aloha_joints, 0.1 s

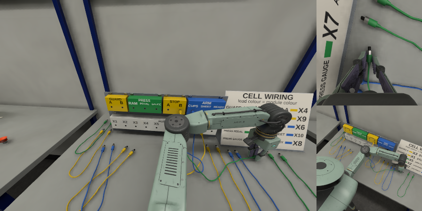R joints -2 99 81 88 -96 -89 -14, 646 -420 24, 5 -17 -98, -96 -29 0, 14. Torso joints 571. Base. Camera 247 11 480, 88 11 -46, 12 -99 0
[-0.028, 1.733, 1.415, 1.528, -1.683, -1.554, -0.243, 0.12, 0.571, 0.000, 0.000, 0.000]

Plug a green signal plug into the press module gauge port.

[-0.040, 1.786, 1.401, 1.568, -1.722, -1.567, -0.358, 0.00, 0.572, 0.000, 0.000, 0.000]
